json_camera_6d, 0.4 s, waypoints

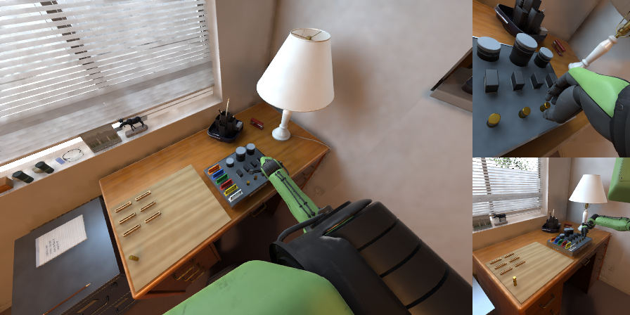R 143 74 898, 2 58 82, 9 -82 57, 19, tips 15 30 125, 24 64 126, 7 65 125, -10 43 56. Base. Head -28 52. Camera 842, 0 -62 -79
{"arm": {"position": [0.143, 0.074, 0.898], "rotation": [-0.995, -0.065, 0.071, 0.094, -0.815, 0.571], "gripper": 0.019, "thumb": [0.015, 0.030, 0.125], "index": [0.024, 0.064, 0.126], "middle": [0.007, 0.065, 0.125], "ring": [-0.010, 0.043, 0.056]}, "base": [0.000, 0.000, 0.000], "head": [-0.488, 0.907]}

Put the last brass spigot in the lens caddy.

{"arm": {"position": [0.125, 0.121, 0.828], "rotation": [-1.000, 0.029, 0.005, -0.021, -0.820, 0.573], "gripper": 0.030, "thumb": [0.015, 0.024, 0.125], "index": [0.024, 0.069, 0.126], "middle": [0.007, 0.070, 0.125], "ring": [-0.010, 0.040, 0.065]}, "base": [0.000, 0.000, 0.000], "head": [-0.485, 0.907]}
